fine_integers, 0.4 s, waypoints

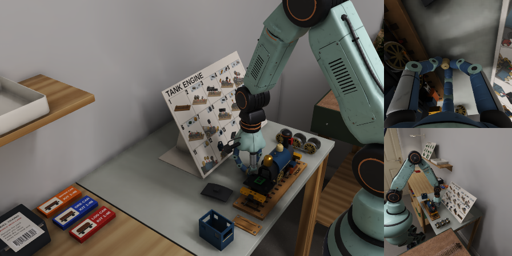R 287 -223 24, 0 1 -100, 38 -92 -1, 14, tips 0 -21 147, 9 7 147, -10 7 147. Base. Camera 191 708 744, 24 -82 -52, -96 -26 -3
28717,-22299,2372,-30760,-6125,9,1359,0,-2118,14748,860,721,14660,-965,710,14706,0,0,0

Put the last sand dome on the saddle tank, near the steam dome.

28717,-22299,8372,-30761,-6187,-24,0,0,-1005,14301,680,45,14409,-633,-48,14416,-29,67,0
